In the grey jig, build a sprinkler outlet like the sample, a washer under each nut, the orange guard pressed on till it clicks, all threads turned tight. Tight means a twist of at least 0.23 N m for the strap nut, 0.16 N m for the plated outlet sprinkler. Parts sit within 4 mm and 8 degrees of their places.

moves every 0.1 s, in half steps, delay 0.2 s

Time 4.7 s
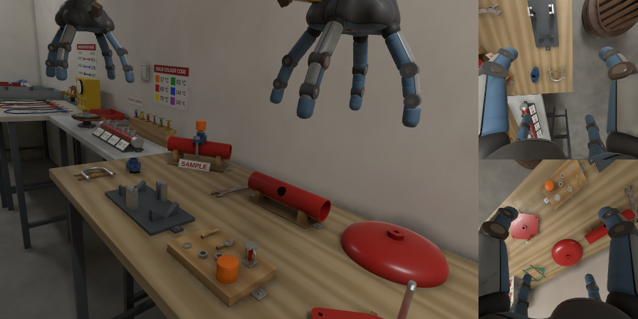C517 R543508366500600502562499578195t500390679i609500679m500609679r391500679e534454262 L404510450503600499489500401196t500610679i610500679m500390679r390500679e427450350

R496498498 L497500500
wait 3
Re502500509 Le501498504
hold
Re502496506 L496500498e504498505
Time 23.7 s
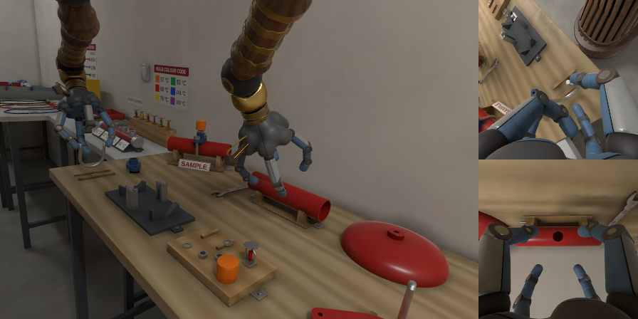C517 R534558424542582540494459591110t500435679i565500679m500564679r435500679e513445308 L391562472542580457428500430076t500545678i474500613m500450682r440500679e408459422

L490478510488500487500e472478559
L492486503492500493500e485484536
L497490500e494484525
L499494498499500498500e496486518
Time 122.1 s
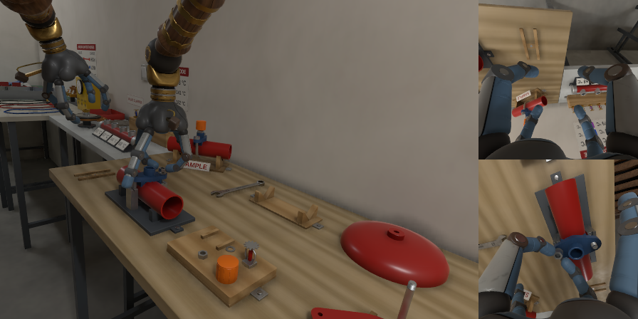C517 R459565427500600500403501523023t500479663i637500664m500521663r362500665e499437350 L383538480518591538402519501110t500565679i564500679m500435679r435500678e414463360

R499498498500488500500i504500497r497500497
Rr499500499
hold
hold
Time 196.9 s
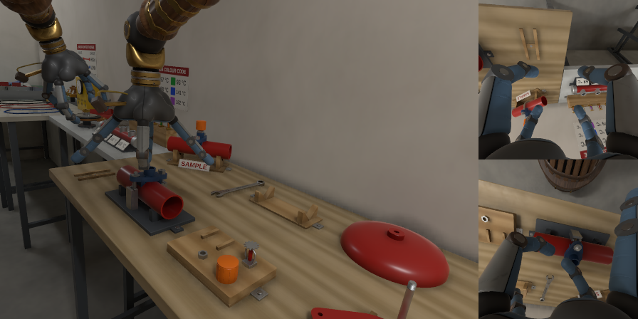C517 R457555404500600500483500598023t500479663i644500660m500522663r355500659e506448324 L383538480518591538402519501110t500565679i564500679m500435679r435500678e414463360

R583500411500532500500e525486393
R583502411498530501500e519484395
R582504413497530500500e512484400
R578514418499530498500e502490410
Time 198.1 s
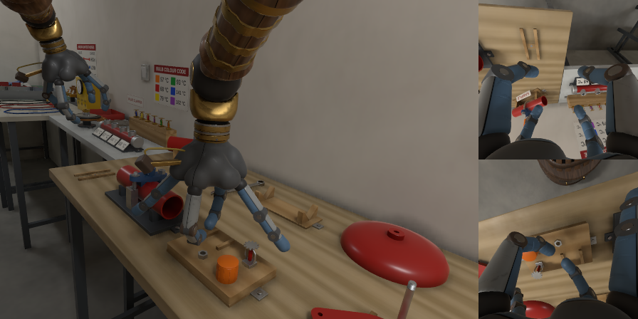C517 R494572366500600500529500596023t500478663i643500660m500522663r356500659e510450277 L384538480518591538402519501110t500565679i564500679m500435679r435500678e414463360

hold
R496500501
hold
hold
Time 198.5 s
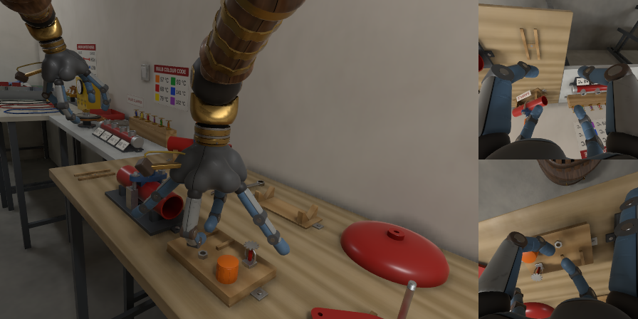C517 R494573366500600500529500596023t500478663i643500660m500522663r356500659e510450278 L384537480518591538402519501110t500565679i564500679m500435679r435500678e414463360

R497498500
hold
R497500500
R497514500
R496530498
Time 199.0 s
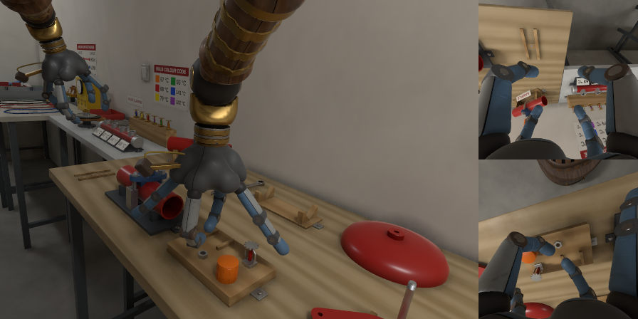C517 R494574366500600500529500596023t500478663i643500660m500522663r356500659e510450278 L384538480518591538402519501110t500565679i564500679m500435679r435500678e414463360

R496534498e492514516
R497528500
R498520501
R497514500
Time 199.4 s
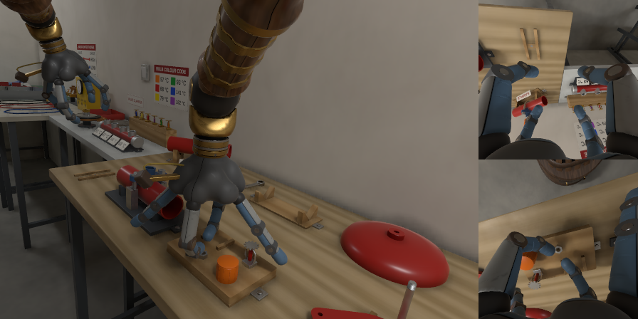C517 R494579366500600500529500596023t500478663i643500660m500522663r356500659e508453279 L384538480518591538402519501110t500565679i564500679m500435679r435500678e414463360

R497508500
R497504500
hold
hold
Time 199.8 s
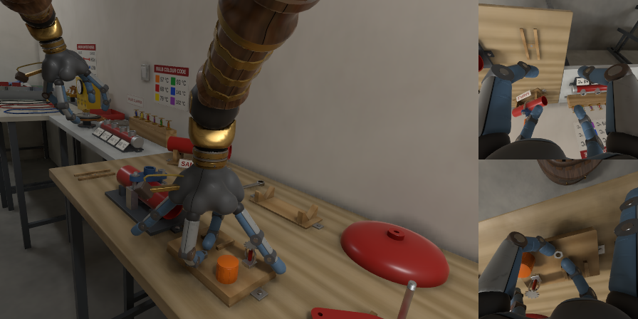C517 R494583366500600500529500596023t500478663i643500660m500522663r356500659e507455280 L384538480518591538402519501110t500565679i564500679m500435679r435500678e414463360

hold
hold
hold
R496498501
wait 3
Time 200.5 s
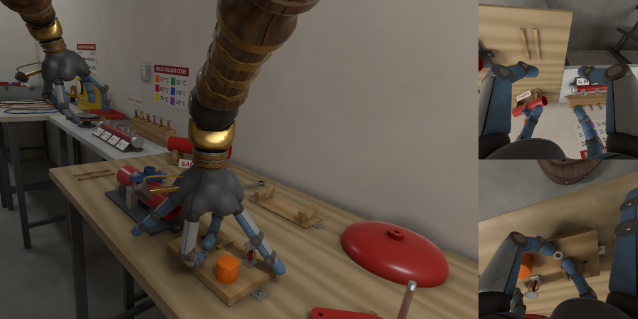C517 R493583366500600500529500596023t500478663i643500660m500522663r356500659e507455280 L384538480518591538402519501110t500565679i564500679m500435679r435500678e414463360

Rt500505500i502500498m500495500r498500498
hold
Rt500505500m500495500
Rt500501500i503500497m500499500r498500498
Rt500502499i502500498m500496498r499500499
Rt500503498i499500500m500495497r501500501
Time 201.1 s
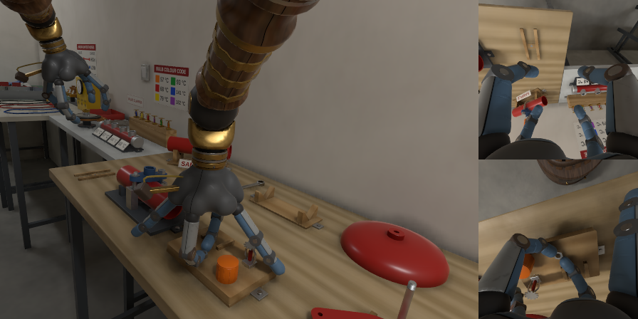C517 R493583366500600500529500596014t500483663i642500661m500517663r356500660e507455281 L384538480518591538402519501110t500565679i564500679m500435679r435500678e414463360

Ri499500501r503500502
Ri499500501r503500502
R498492501r503500502
R498482501i499500500r506500504
R497472500t500503498i499500501m500496497r507500505
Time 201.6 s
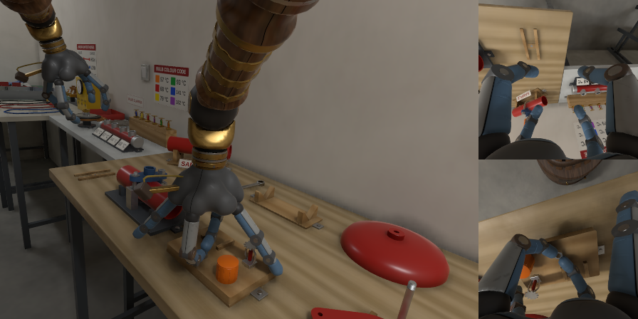C517 R493583366500600500529500596011t500485662i639500664m500515662r360500663e507455281 L384538480518591538402519501110t500565679i564500679m500435679r435500678e414463360

R497464500i498500502m500495497r508500505
R497468500t500504497i494500504m500494496r508500505
R496478501i496500503r508500505
R497488500t500505497i495500503m500493495r507500504
